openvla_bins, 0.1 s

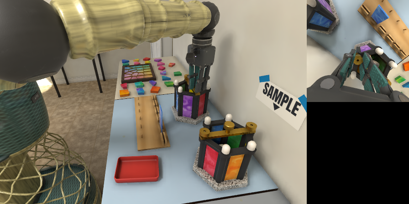R 168 -65 650, 5 84 53, -55 -42 72, 22. Camera 480, -5 -84 -53

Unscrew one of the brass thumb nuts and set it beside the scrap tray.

128 128 128 128 126 126 28
